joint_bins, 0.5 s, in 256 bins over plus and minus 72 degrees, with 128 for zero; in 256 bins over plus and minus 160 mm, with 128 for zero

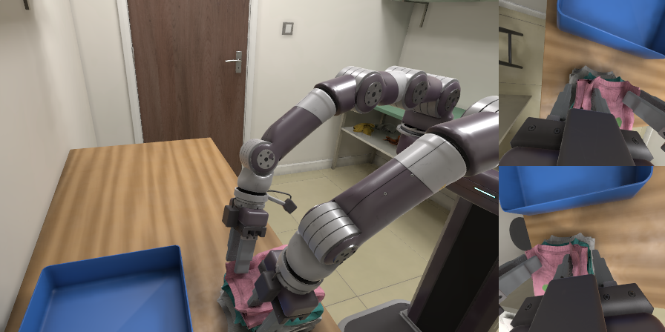R joints -9 79 -3 47 18 42 -2, 679 -40 867, 26 25 -93, 4 -97 -25, 40. L joints -4 82 -14 55 20 41 -9, 680 89 865, 26 -25 -93, -3 -97 25, 40. Torso joints 729. Base. Camera 847 391 1326, -35 -82 -45, -93 36 5

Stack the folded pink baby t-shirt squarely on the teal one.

130 124 129 132 129 128 124 124 131 126 128 130 129 129 125 124 128 128 128 128
